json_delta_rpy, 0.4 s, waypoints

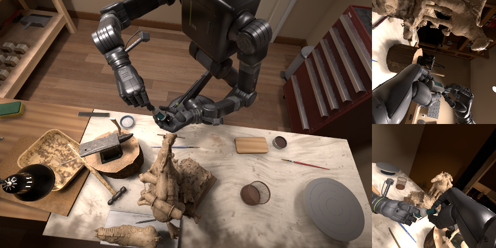R 475 192 282, -11 40 -91, 30 89 35, 3, tips 16 34 124, 16 60 125, 6 45 63, -10 43 56, -22 41 51. L 452 215 237, 49 -60 63, -86 -24 44, 13, tips 16 -28 124, 16 -66 125, 6 -45 63, -10 -43 56, -22 -42 51. Camera 613 511 785, -34 -33 -88, -77 63 6

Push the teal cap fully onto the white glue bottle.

{"right": {"position": {"x": 0.1, "y": -0.8, "z": 0.7}, "rotation": {"roll": -0.3, "pitch": -0.5, "yaw": -0.5}, "grip": 0.05, "thumb": {"thumb_x": 0.1, "thumb_y": -1.1, "thumb_z": 0.1}, "index": {"index_x": -0.1, "index_y": 1.3, "index_z": 0.2}, "middle": {"middle_x": 0.0, "middle_y": 0.0, "middle_z": -0.1}, "ring": {"ring_x": -0.1, "ring_y": 0.3, "ring_z": -0.1}, "little": {"little_x": 0.4, "little_y": 0.0, "little_z": -0.1}}, "left": {"position": {"x": -0.3, "y": -0.3, "z": 0.3}, "grip": 0.00, "thumb": {"thumb_x": 2.1, "thumb_y": -17.1, "thumb_z": -5.1}, "index": {"index_x": 2.4, "index_y": 15.5, "index_z": -4.2}, "middle": {"middle_x": 0.0, "middle_y": 0.0, "middle_z": -0.1}, "ring": {"ring_x": -0.1, "ring_y": -0.3, "ring_z": -0.3}, "little": {"little_x": 0.7, "little_y": 0.9, "little_z": 0.8}}}
